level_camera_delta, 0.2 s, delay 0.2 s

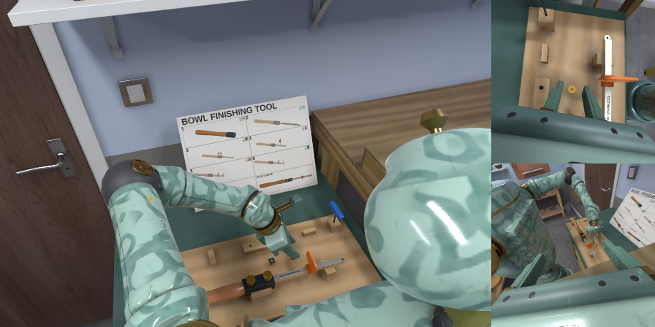R 430 395 408, -91 40 -4, -6 -4 100, 110. L 97 741 539, 50 86 6, 12 0 -99, 36. Base. Camera 1664, -2 64 77, 100 3 0

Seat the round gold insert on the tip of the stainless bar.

R500500500 L501512500500500500497 B500500500
